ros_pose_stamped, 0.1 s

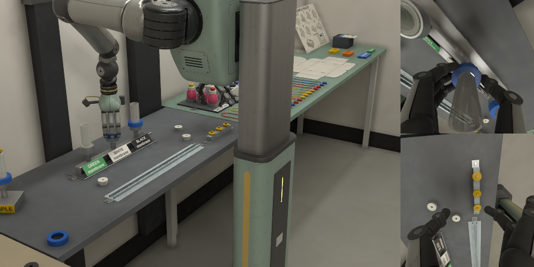R 314 -383 139, -2 0 -100, -100 0 2, 66, tips 0 -43 145, 23 103 129, 0 41 146, -23 102 129. L 501 8 105, 1 0 -100, 69 -73 0, 51, tips 0 34 145, 23 -26 146, 0 -35 147, -23 -29 146. Base. Camera -738 1305 806, 51 -77 -38, -84 -55 -1
right_pose: {position: {x: 0.3140, y: -0.3835, z: 0.1390}, orientation: {x: 0.707, y: -0.707, z: -0.009, w: 0.006}}
right_gripper: {position: 0.0659}
right_thumb: {thumb_x: 0.0000, thumb_y: -0.0428, thumb_z: 0.1450}
right_index: {index_x: 0.0230, index_y: 0.1030, index_z: 0.1287}
right_middle: {middle_x: 0.0000, middle_y: 0.0408, middle_z: 0.1461}
right_ring: {ring_x: -0.0230, ring_y: 0.1023, ring_z: 0.1291}
left_pose: {position: {x: 0.5012, y: 0.0077, z: 0.1049}, orientation: {x: 0.929, y: 0.370, z: 0.005, w: 0.000}}
left_gripper: {position: 0.0511}
left_thumb: {thumb_x: 0.0000, thumb_y: 0.0335, thumb_z: 0.1446}
left_index: {index_x: 0.0230, index_y: -0.0258, index_z: 0.1456}
left_middle: {middle_x: 0.0000, middle_y: -0.0352, middle_z: 0.1467}
left_ring: {ring_x: -0.0230, ring_y: -0.0287, ring_z: 0.1462}
base: {forward: 0.0000, left: 0.0000, turn_left: 0.000}

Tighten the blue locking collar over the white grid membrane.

right_pose: {position: {x: 0.3139, y: -0.3835, z: 0.1391}, orientation: {x: 0.707, y: -0.707, z: -0.008, w: 0.006}}
right_gripper: {position: 0.0657}
right_thumb: {thumb_x: 0.0000, thumb_y: -0.0422, thumb_z: 0.1449}
right_index: {index_x: 0.0230, index_y: 0.1032, index_z: 0.1284}
right_middle: {middle_x: 0.0000, middle_y: 0.0411, middle_z: 0.1461}
right_ring: {ring_x: -0.0230, ring_y: 0.1023, ring_z: 0.1290}
left_pose: {position: {x: 0.4981, y: 0.0065, z: 0.1050}, orientation: {x: 0.988, y: 0.152, z: 0.004, w: 0.001}}
left_gripper: {position: 0.0364}
left_thumb: {thumb_x: 0.0000, thumb_y: 0.0112, thumb_z: 0.1384}
left_index: {index_x: 0.0230, index_y: -0.0199, index_z: 0.1443}
left_middle: {middle_x: 0.0000, middle_y: -0.0185, middle_z: 0.1442}
left_ring: {ring_x: -0.0230, ring_y: -0.0214, ring_z: 0.1448}
